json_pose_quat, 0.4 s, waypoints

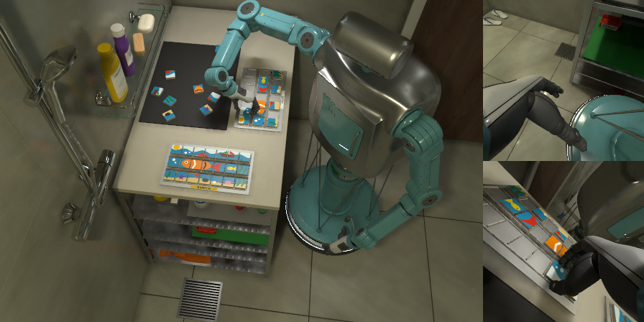R 290 -357 829, 0 1 -100, -76 65 1, 40, tips 15 19 124, 21 74 125, 4 73 125. L 213 190 472, -42 -51 -75, -87 -3 50, 96, tips 15 12 123, 21 -106 124, 4 -106 125. Base. Camera 954 572 2219, -31 -44 -84, -82 57 0
{"right": {"position": [0.290, -0.357, 0.829], "rotation": [0.000, 0.419, -0.908, -0.003], "gripper": 0.040, "thumb": [0.015, 0.019, 0.124], "index": [0.021, 0.074, 0.125], "middle": [0.004, 0.073, 0.125]}, "left": {"position": [0.213, 0.190, 0.472], "rotation": [0.354, 0.718, -0.600, 0.006], "gripper": 0.096, "thumb": [0.015, 0.012, 0.123], "index": [0.021, -0.106, 0.124], "middle": [0.004, -0.106, 0.125]}, "base": [0.000, 0.000, 0.000]}

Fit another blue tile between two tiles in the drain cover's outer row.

{"right": {"position": [0.300, -0.364, 0.863], "rotation": [0.000, 0.328, -0.945, 0.001], "gripper": 0.044, "thumb": [0.015, 0.017, 0.124], "index": [0.021, 0.076, 0.125], "middle": [0.004, 0.076, 0.126]}}
